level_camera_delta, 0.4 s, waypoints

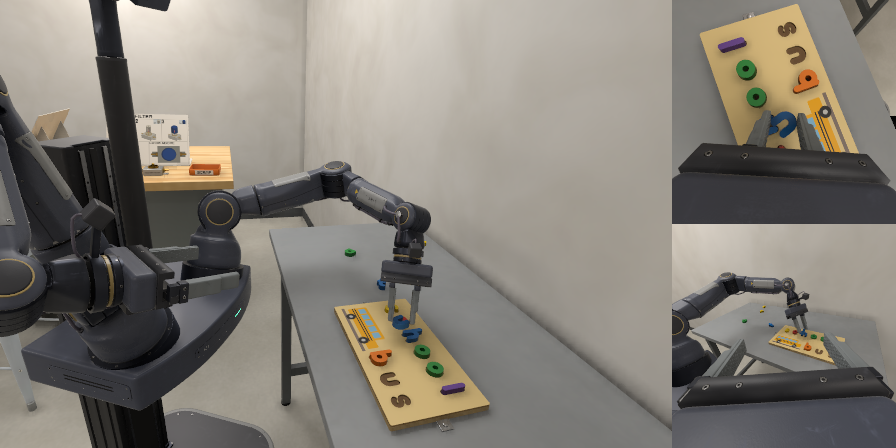R -173 265 486, 70 17 69, 70 -4 -71, 110. L 171 487 698, -8 87 -49, -99 0 16, 36. Base. Camera 558, 2 36 93, 100 -5 0

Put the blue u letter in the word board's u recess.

R500500499500500500500 L480507409500534500490 B500500500
